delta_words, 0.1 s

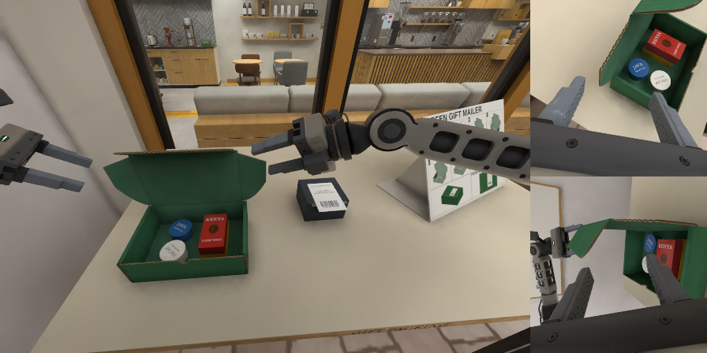R 3 209 335, -89 40 20, 44 84 31, 62. L -381 239 332, 65 69 33, 42 4 -91, 75. Base. Head -18 37. Camera 456, 0 60 80, 100 0 0

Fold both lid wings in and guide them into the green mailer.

R right 6 down 4 away 3 tipaway 7 ccw 5 tipright 5 L up 1 away 1 tipaway 1 cw 1 B500500500 E500500
